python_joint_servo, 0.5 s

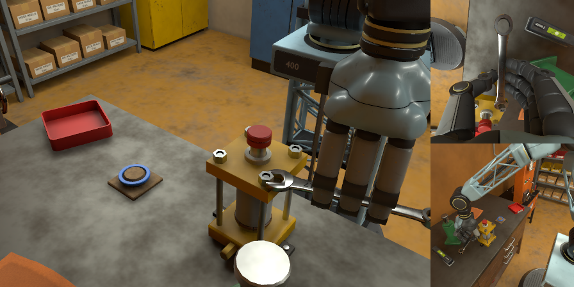R joints -5 21 24 107 -12 50 22, 628 258 1071, 8 2 -100, 97 23 8, 12, tips 0 -20 175, 30 14 177, 0 15 177, -30 16 177. Torso joints 491. Base. Camera 1010 342 1398, -65 -49 -58, -61 79 0
arm.servo_j([-0.093, 0.362, 0.416, 1.873, -0.215, 0.867, 0.379])
arm.gripper.move(0.012)
arm.move_thumb(0.000, -0.020, 0.175)
arm.move_index(0.030, 0.014, 0.177)
arm.move_middle(0.000, 0.015, 0.177)
arm.move_ring(-0.030, 0.016, 0.177)
torso.move(0.491)
base.move(0.000, 0.000, 0.000)

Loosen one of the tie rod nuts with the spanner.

arm.servo_j([-0.060, 0.351, 0.425, 1.889, -0.205, 0.860, 0.307])
arm.gripper.move(0.000)
arm.move_thumb(0.000, -0.001, 0.167)
arm.move_index(0.030, 0.002, 0.172)
arm.move_middle(0.000, 0.004, 0.172)
arm.move_ring(-0.030, 0.003, 0.173)
